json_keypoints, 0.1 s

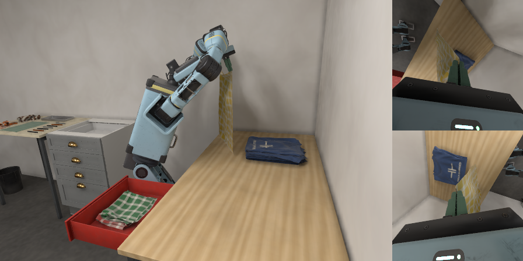R 432 -123 1374, 33 0 -94, -94 -1 -33, 1. L 431 206 1376, 33 0 -94, 94 1 33, 2. Base. Camera 124 -1546 1448, 6 96 -29, 100 -8 -5
{"right": {"points": [392.5, -122.9, 1487.8, 441.9, -122.6, 1377.9, 422.0, -122.8, 1371.0]}, "left": {"points": [392.2, 206.6, 1489.5, 442.0, 206.3, 1379.8, 421.0, 206.0, 1372.5]}, "base": [0.0, 0.0, 0.000]}

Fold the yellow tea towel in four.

{"right": {"points": [392.3, -123.0, 1488.1, 441.1, -122.8, 1378.0, 422.3, -123.0, 1371.4]}, "left": {"points": [391.9, 206.3, 1489.7, 440.8, 206.0, 1379.6, 421.9, 205.9, 1373.0]}, "base": [0.1, 1.0, -0.084]}
